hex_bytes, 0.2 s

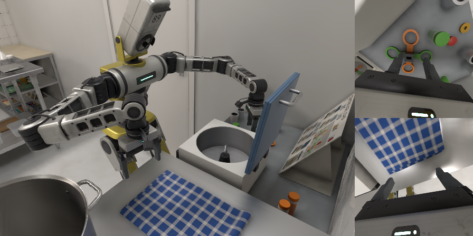R -126 497 555, 0 100 0, -75 0 -66, 110. L 339 609 936, -1 100 0, -2 0 100, 52. Base. Camera 714, -1 51 86, 100 3 0

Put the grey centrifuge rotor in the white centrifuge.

8008008008008008000006D27A892F7EC7F570B87D800800800
